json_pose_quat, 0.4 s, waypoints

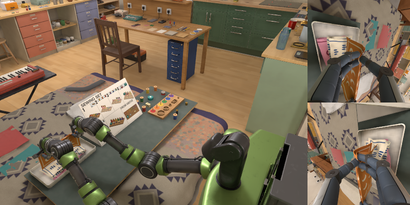R 936 -100 164, 61 0 -79, -79 2 -61, 0, tips 0 -6 144, 12 5 146, -12 5 146. L 938 92 165, 61 0 -79, 79 2 61, 0, tips 0 10 146, 12 -6 146, -12 -5 147. Base. Camera -6 453 1042, 47 -68 -56, -83 -56 -1
{"right": {"position": [0.936, -0.100, 0.164], "rotation": [0.229, -0.662, 0.678, -0.225], "gripper": 0.000, "thumb": [0.000, -0.006, 0.144], "index": [0.012, 0.005, 0.146], "middle": [-0.012, 0.005, 0.146]}, "left": {"position": [0.938, 0.092, 0.165], "rotation": [0.229, 0.665, 0.675, 0.224], "gripper": 0.000, "thumb": [0.000, 0.010, 0.146], "index": [0.012, -0.006, 0.146], "middle": [-0.012, -0.005, 0.147]}, "base": [0.000, 0.000, 0.000]}

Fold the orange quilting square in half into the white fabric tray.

{"right": {"position": [0.981, -0.102, 0.150], "rotation": [0.284, -0.636, 0.660, -0.282], "thumb": [0.000, 0.016, 0.131], "index": [0.012, -0.014, 0.137], "middle": [-0.012, -0.014, 0.137]}, "left": {"position": [0.983, 0.094, 0.149], "rotation": [0.283, 0.645, 0.650, 0.285], "thumb": [0.000, -0.015, 0.131], "index": [0.012, 0.014, 0.136], "middle": [-0.012, 0.015, 0.136]}}
